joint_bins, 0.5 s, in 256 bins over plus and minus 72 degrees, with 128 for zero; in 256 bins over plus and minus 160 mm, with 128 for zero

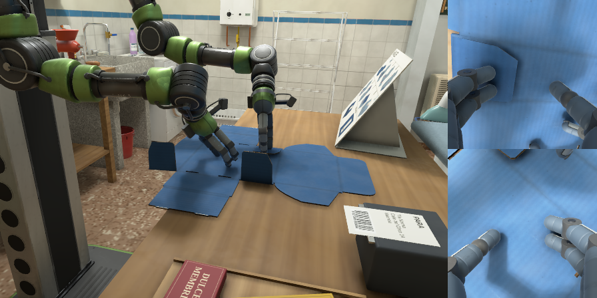R joints -9 4 86 46 -92 40, 525 -33 883, 42 35 -84, 73 -68 9, 49, tips 0 -34 146, 12 32 147, -12 33 147. L joints -8 22 66 52 -75 91, 622 38 895, 13 -20 -97, 6 -98 21, 60, tips 0 39 145, 12 -38 146, -12 -36 147. Torso joints 740. Base. Camera 715 -779 1206, -23 90 -37, 97 25 3

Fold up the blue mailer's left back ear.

128 128 128 128 128 128 105 128 128 128 128 128 128 128 129 129 136 125 147 134 113 134 124 128 128 128 128 128 128 128 127 128 128 128 128 128
